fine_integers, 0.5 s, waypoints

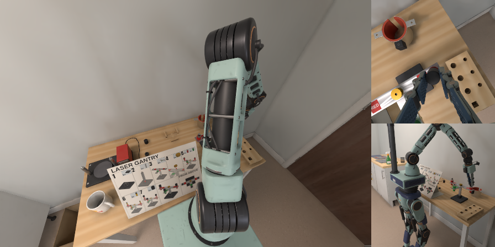R 405 -384 223, 31 -9 -95, -26 -97 0, 27. Base. Camera -5 105 785, 65 -27 -71, -38 -93 0
40479,-38381,22254,30306,-4033,4945,2716,0,0,0

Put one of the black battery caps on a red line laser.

40991,-38568,21760,30663,-4092,3564,0,0,2,0
